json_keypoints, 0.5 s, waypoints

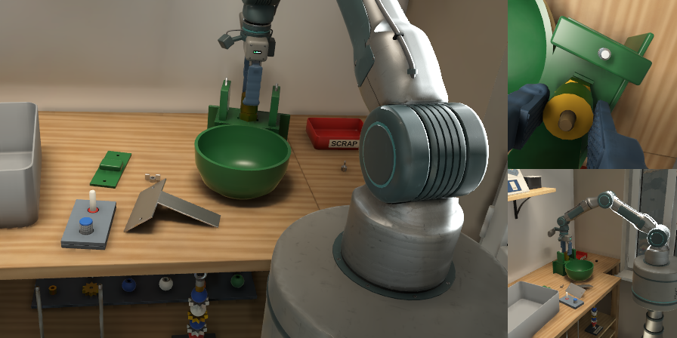R 655 297 154, 1 1 -100, 97 23 1, 40. Base. Camera -701 149 741, 86 8 -50, 14 -99 9
{"arm": {"points": [653.8, 296.0, 273.9, 625.6, 290.1, 153.7, 683.8, 303.9, 154.2]}, "base": [0.0, 0.0, 0.000]}

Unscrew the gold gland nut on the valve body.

{"arm": {"points": [651.2, 300.6, 274.1, 629.2, 289.8, 153.9, 674.3, 313.3, 154.4]}, "base": [0.3, -0.2, 0.000]}
